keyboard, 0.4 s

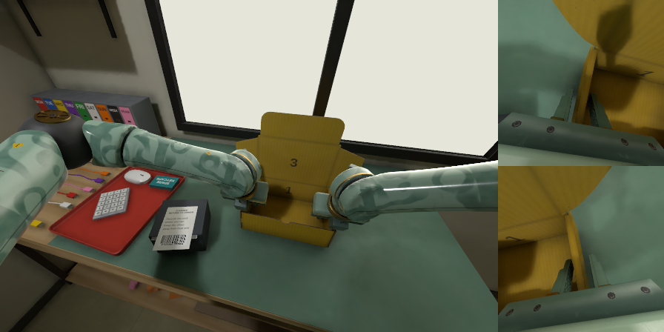R 214 423 316, 11 89 44, 97 -1 -24, 30. L 1 420 369, 11 89 44, 97 -1 -23, 30. Base. Head 14 38. Camera 457, 0 62 79, 100 0 0

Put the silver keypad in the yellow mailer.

R> d8 r69 s13 k12 q5 j3 L> a16 r66 s9 k12 q1 j3 z40
